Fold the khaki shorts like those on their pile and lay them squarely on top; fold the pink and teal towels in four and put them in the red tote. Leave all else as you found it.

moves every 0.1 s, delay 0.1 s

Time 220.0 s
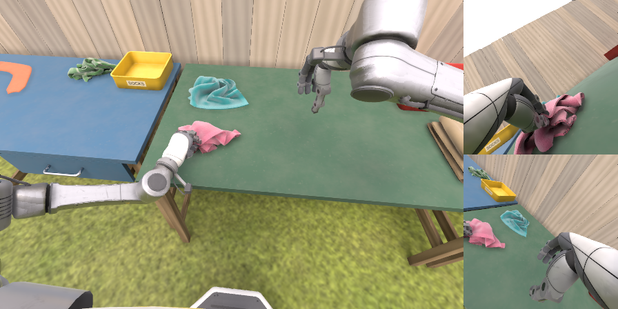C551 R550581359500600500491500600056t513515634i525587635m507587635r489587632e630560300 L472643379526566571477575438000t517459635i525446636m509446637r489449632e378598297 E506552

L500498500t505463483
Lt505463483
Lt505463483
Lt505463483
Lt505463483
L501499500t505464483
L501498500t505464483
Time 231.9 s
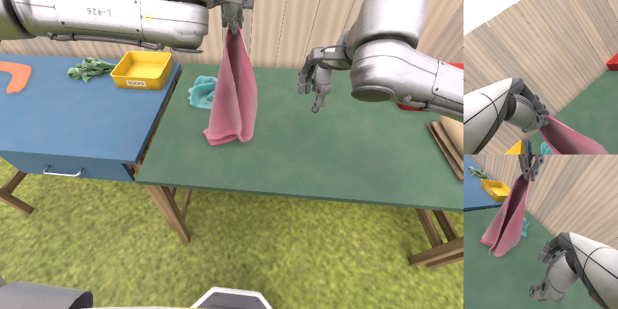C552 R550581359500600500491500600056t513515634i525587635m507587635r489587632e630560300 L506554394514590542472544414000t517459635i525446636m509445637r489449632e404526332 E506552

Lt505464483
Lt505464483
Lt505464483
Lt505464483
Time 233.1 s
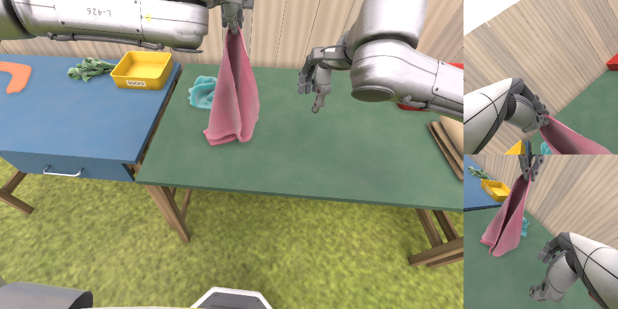C552 R550581359500600500491500600056t513515634i525587635m507587635r489587632e630560300 L506554394514590542472544414000t517459635i525446636m509445637r489449632e404526332 E506552

Lt505464483
Lt505464483
Lt505464483
Lt505464483
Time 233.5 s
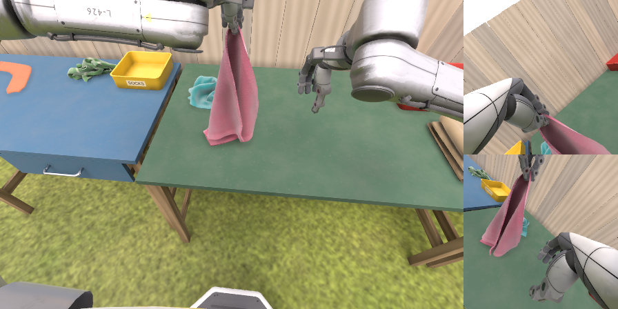C552 R550581359500600500491500600056t513515634i525587635m507587635r489587632e630560300 L506554394514590542472544414000t517459635i525446636m509445637r489449632e404526332 E506552

Lt505464483
Lt505464483
Lt505464483
Lt505464483
Lt505464483
Lt505464483
Lt505464483
Lt505464483
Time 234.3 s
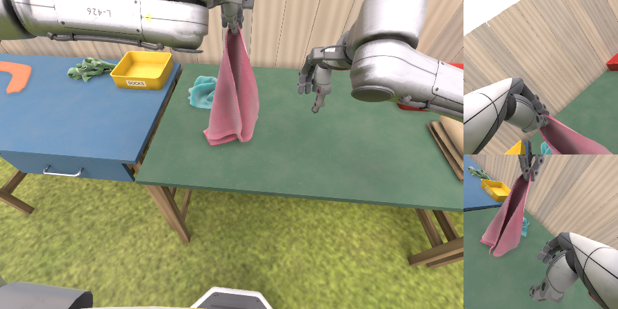C552 R550581359500600500491500600056t513515634i525587635m507587635r489587632e630560300 L506554394514590542472544414000t517459635i525446636m509445637r489449632e404526332 E506552

Lt505464483
Lt505464483
Lt505464483
Lt505464483
Lt505464483
Lt505464483
Lt505464483
Lt505464483
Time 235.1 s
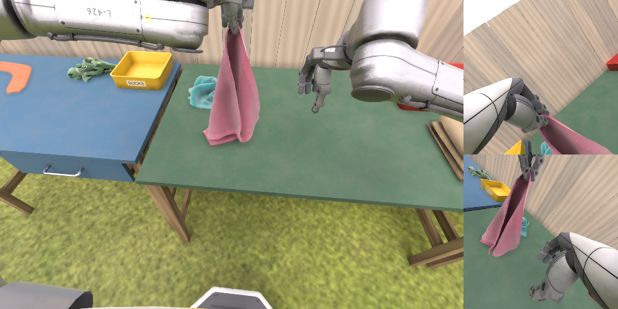C552 R550581359500600500491500600056t513515634i525587635m507587635r489587632e630560300 L506554394514590542472544414000t517459635i525446636m509445637r489449632e404526332 E506552

Lt505464483
Lt505464483
Lt505464483
Lt505464483
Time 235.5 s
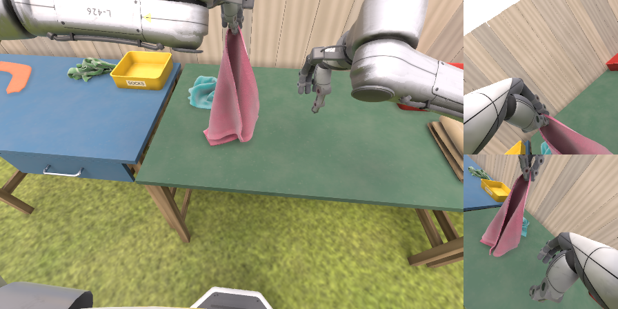C552 R550581359500600500491500600056t513515634i525587635m507587635r489587632e630560300 L506554394514590542472544414000t517459635i525446636m509445637r489449632e404526332 E506552

Lt505464483
Lt505464483
Lt505464483
Lt505464483
Lt505464483
Lt505464483
Lt505464483
Lt505464483
Lt505464483
Lt505464483
Lt505464483
Lt505464483
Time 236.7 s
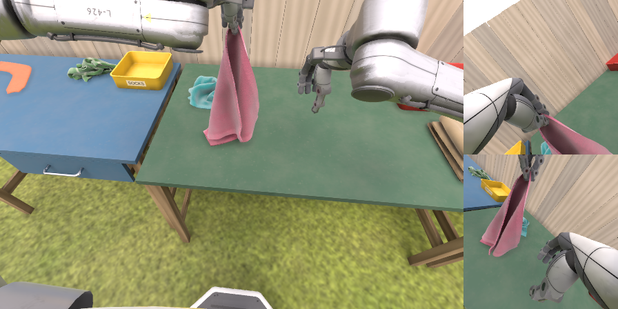C552 R550581359500600500491500600056t513515634i525587635m507587635r489587632e630560300 L506554394514590542472544414000t517459635i525446636m509445637r489449632e404526332 E506552

Lt505464483
Lt505464483
Lt505464483
Lt505464483
Lt505464483
Lt505464483
Lt505464483
Lt505464483
Lt505464483
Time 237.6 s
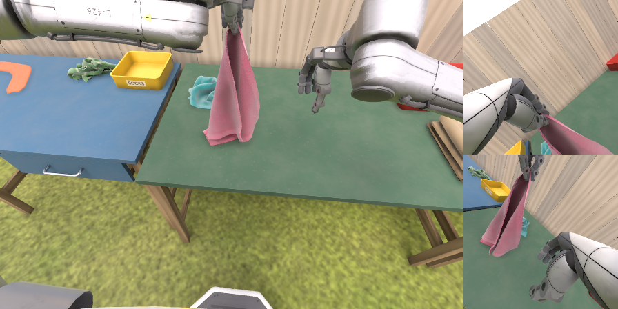C552 R550581359500600500491500600056t513515634i525587635m507587635r489587632e630560300 L506554394514590542472544414000t517459635i525446636m509445637r489449632e404526332 E506552

Lt505464483
Lt505464483
Lt505464483
Lt505464483
R500499499t500498500i500501500m500502500r500502500 Lt505464483
R501500501500500501500 L500499499500501500500t505464483e502497500
R504501503500499502500 L501499499500502500500t505464483
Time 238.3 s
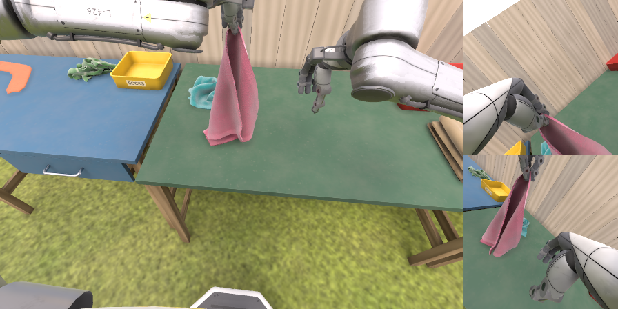C552 R550581359500600500491500600057t513514634i525588635m507588635r489588632e631560300 L506554394514590542472544414000t517459635i525446636m509445637r489449632e404525332 E506552

R506503505499498504500 L501498498500504500500t505464483
R509505508499498506500 L502499498500506500500t505464483
R511505511499497507500 L502498499500507500500t505464483
R512506512499497508500 L502498499500508500500t505464483
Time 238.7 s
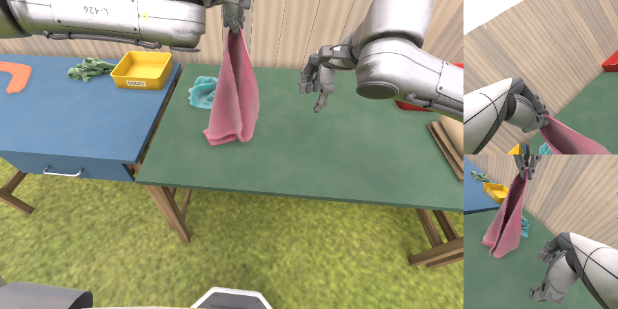C552 R553583363492600498487501599059t512513634i525588635m507588635r489589632e634562295 L507554394517590540465544417000t517459635i525446636m509445637r489449632e402525331 E506552

R511507512498497509500 L502498499500509500500t505464483
R510508512498497509500 L503498499500509500500t505464483
R509508512499497508500 L503498498500508499500t505464483
R509508511499497508500 L502498498500508499500t505464483
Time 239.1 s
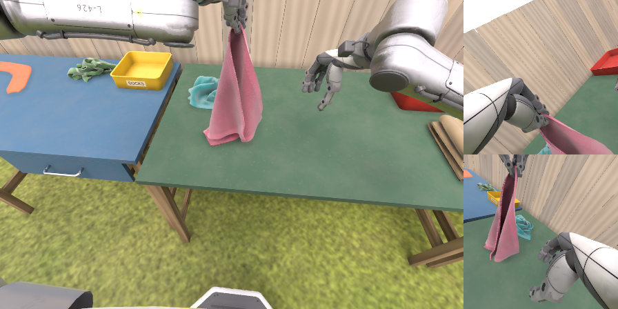C552 R557586368481598495483502599059t512513634i525588635m507588635r489589632e637566290 L508553393521590538456543421000t517459635i525446636m509445637r489449632e400526330 E506552

R508508510499497509500 L502498499500509500500t505464483
R508509511499497509500 L502498499500509500500t505464483
R507509510499497508500 L503498499500508500500t505464483
R506509510498497508500 L502499499500508500500t505464483
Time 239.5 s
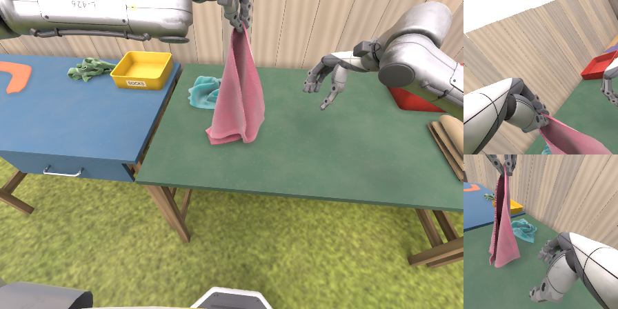C552 R560590373469595492478501598059t512513634i525588635m507588635r489589632e638570287 L510553393526590535447544427000t517459635i525446636m509445637r489449632e398525329 E506552

R504510509498496508500 L502499499500509500500t505464483
R504510509499496509500 L502498499499509499500t505464483
R503510508499497509500 L502498499500508500500t505464483
R502510507498498508500 L503498498500508500500t505464483
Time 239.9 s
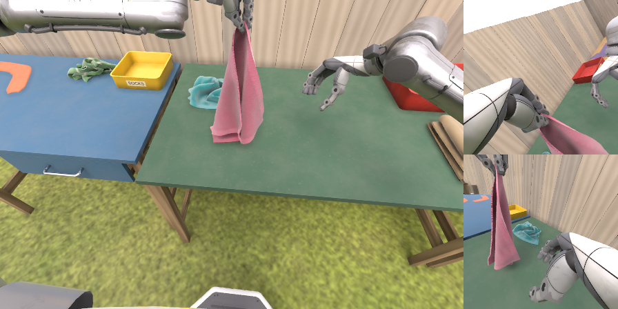C552 R562595377457589487472500596059t512513634i525588635m507588635r489589632e637574286 L511553393530590531437543435000t517459635i525446636m509445637r489449632e397524328 E506552

R501511507497498508500 L503498498500509500500t505464483
R501511507497497508500 L502497499500508499500t505464483e503491499
R501511507497497508500 L502498499500508500500t505464483
R500511507497498508500 L502498499500508500500t505464483
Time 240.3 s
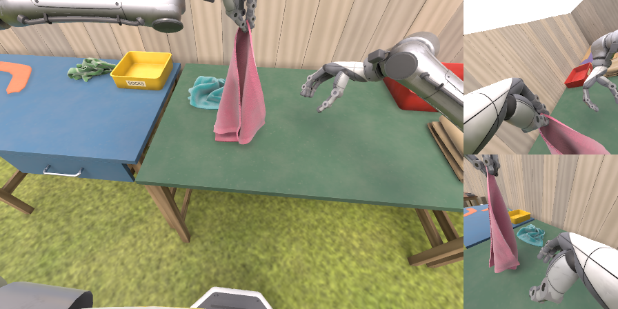C552 R562599380448584482468501595059t512513634i525588635m507588635r489589632e635578288 L513552393533590527431543442000t517459635i525446636m509446637r489449632e397521327 E506552

R499512506497498508500 L503498499500508500500t505464483
R499512506497498508500 L503498498500508500500t505464483
R498513506497497508500 L502498498500508500500t505464483
R498513506497497508500 L502498499500508500500t505464483
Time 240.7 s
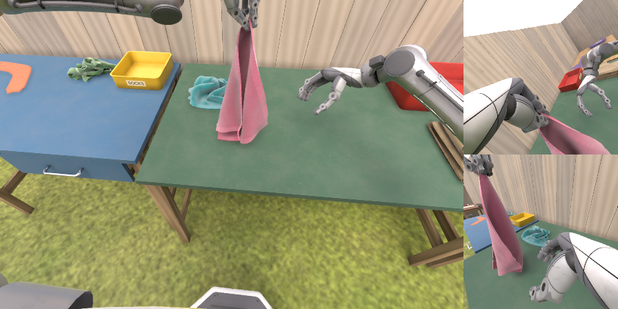C552 R562605383438575475464501593059t512513634i525588635m507588635r489589632e631583290 L514552393537590523424543452000t517459635i525446636m509446637r489449632e398517327 E506552

R497513506497498508500 L502498499500508500500t505464483
R496513506497498508500 L503498499500508500500t505464483
R495514505497498508500 L502499499500508500500t505464483e509494503
R494515504497497508500 L502498498500508500500t505464483
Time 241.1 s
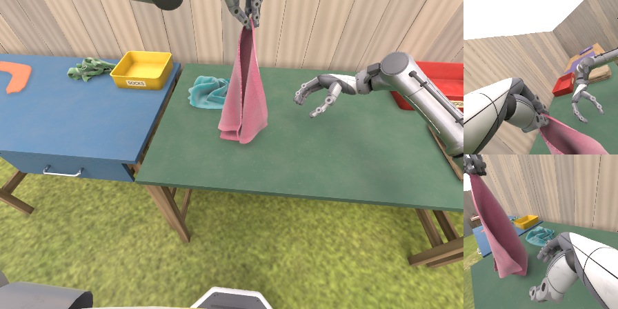C552 R560610386431566470461501592059t512513634i525588635m507588635r489589632e626588293 L516552393539590519419543460000t517459635i525446636m509446637r489449632e401512327 E506552

R494515504497497508500 L503498498500508500500t505464483e507508507
R494515504496498508500 L503499498500508500500t505464483
R494513504497498507500 L503498498500508500500t505464483
R494511502498498506500 L502499498500507500500t505464483
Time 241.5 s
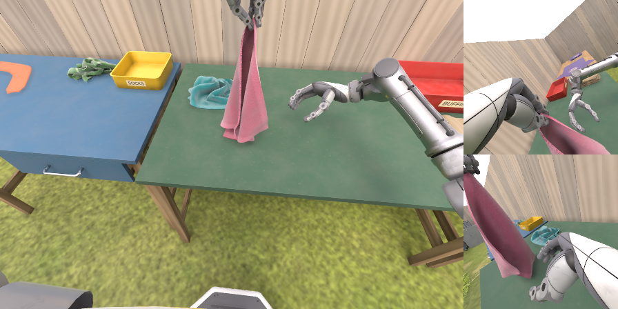C552 R558617388425556464457501590059t512513634i525588635m507588635r489589632e619592296 L517551393541590514415543470000t517459635i525446636m509446637r489449632e403517329 E506552

R494508501498499505500 L501498498500505500500t505464483
R496506500498499503500 L501498498500503500500t505464483
R497503499 L500499498500502500500t505464483
R499500499500500501500 L500499498t505464483
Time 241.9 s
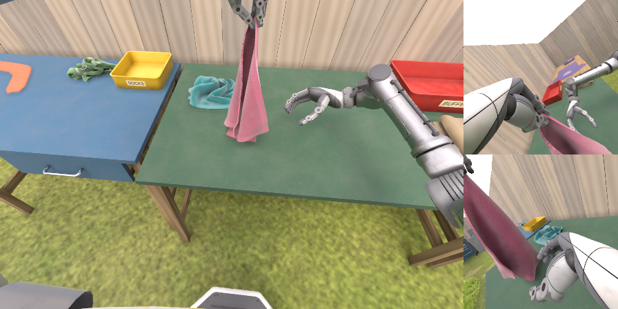C552 R556620388423550461455500589059t512513634i525588635m507588635r489589632e616594298 L518551392542590511413544476000t517459635i525446636m509446637r489449632e403520330 E506552

Lt505464483
Lt505464483
Lt505464483
Lt505464483
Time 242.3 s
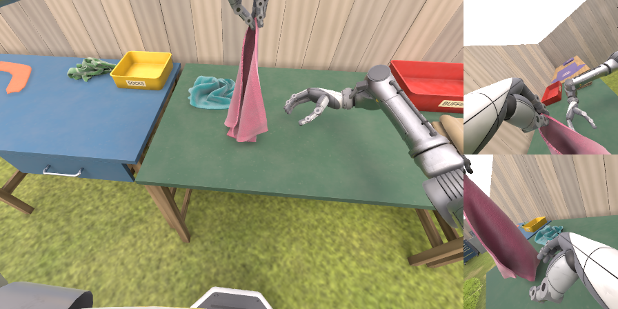C552 R556620388422549461455500590059t512513634i525588635m507588635r489589632e615594298 L518551392542590511413544476000t517459635i525446636m509446637r489449632e404520330 E506552

Lt505464483
Lt505464483
Lt505464483
Lt505464483
Lt505464483
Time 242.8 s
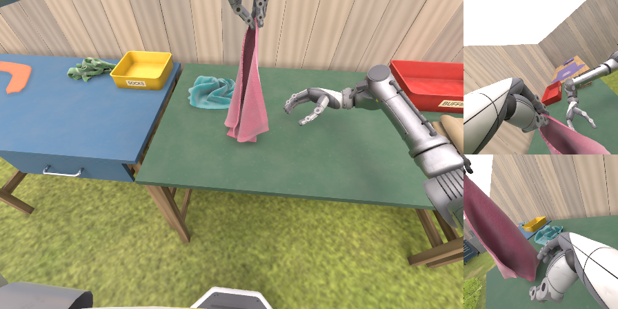C552 R556620389422549461455500590059t512513634i525588635m507588635r489589632e615594298 L518551392542590511413544476000t517459635i525446636m509446637r489449632e404520330 E506552

Lt505464483
Lt505464483
Lt505464483
Lt505464483
Lt505464483
Lt505464483
Lt505464483
Lt505464483
Lt505464483
Lt505464483
Lt505464483
Lt505464483
Lt505464483
Lt505464483
Lt505464483
Lt505464483
Lt505464483
Lt505464483
Lt505464483
Lt505464483
Lt505464483
Lt505464483
Lt505464483
Lt505464483
R499499498t500502500i500499500m500499500r500499500 Lt505464483
R497499497t501505500i500495500m500496500r500495500 Lt505464483
R495498495500501500500 Lt505464483
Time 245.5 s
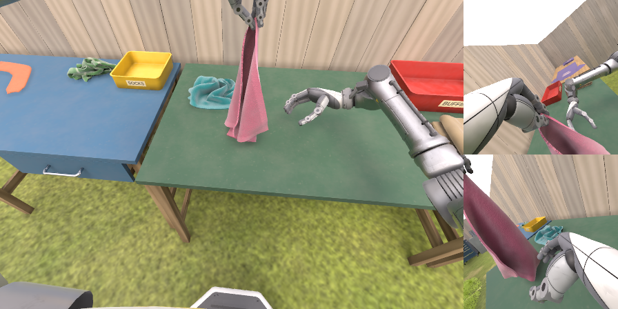C552 R555620388422549461455500590056t513515634i525587635m507587635r489588632e616595298 L518551392542590511413544476000t517459635i525446636m509446637r489449632e404520330 E506552

R491498493500502500500m500496500r500496500 Lt505464483
R488498492500503501500t500506500i500497500m500499500 Lt505464483
R485499490500504501500t500499500i500499500e505506491 Lt505464483
R483499489500505501500t500502500i500498500m500499500 Lt505464483
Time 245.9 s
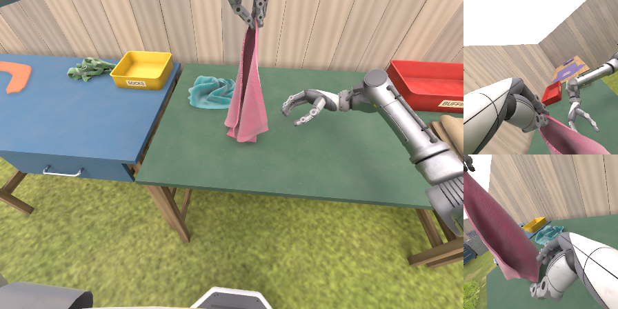C552 R550620385420549465460500592048t513519634i525582635m507584635r489584632e618597294 L518551392542590511413544476000t517459635i525446636m509446637r489449632e404520330 E506552

R482499489499505502500t500498500i500501500 Lt505464483
R482499490499505502500 Lt505464483
R482499490500505502500 Lt505464483
R482499491500505501500 Lt505464483
